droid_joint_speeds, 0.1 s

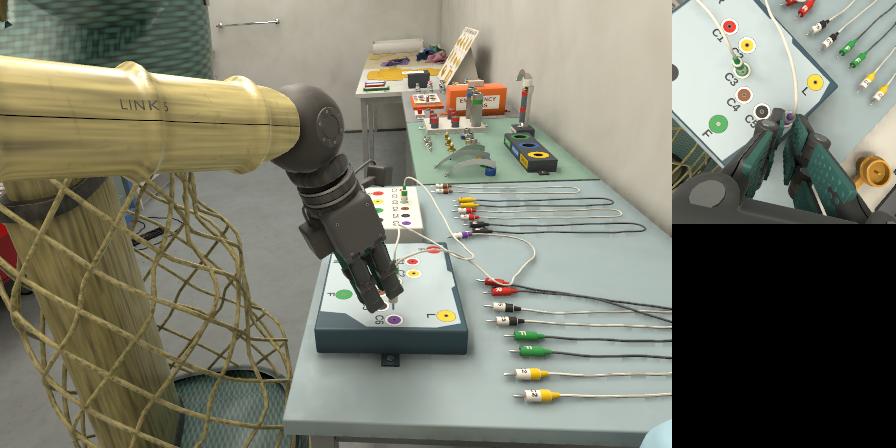R joints 120 111 26 139 -134 -57 26, 391 -424 100, 33 10 -94, 28 -96 0, 11. Torso joints 821. Base. Camera 290 -896 424, 10 90 -43, 99 -15 -7

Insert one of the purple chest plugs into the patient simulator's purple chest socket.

[0.00, 0.03, -0.03, 0.00, -0.07, 0.04, 0.01, 0.95, 0.000, 0.000, 0.000, 0.00]
